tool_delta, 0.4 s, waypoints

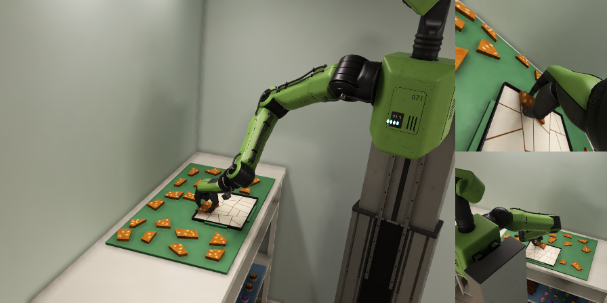R -29 734 1358, -8 96 26, -86 -20 46, 16, tips 15 23 124, 15 66 125, 7 43 68, -10 41 61. Base. Camera 1618, 3 36 93, 100 -7 0

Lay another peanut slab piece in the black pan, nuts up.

R496507503500500500485t500502500i500497500m500500500r500500500 B500500500
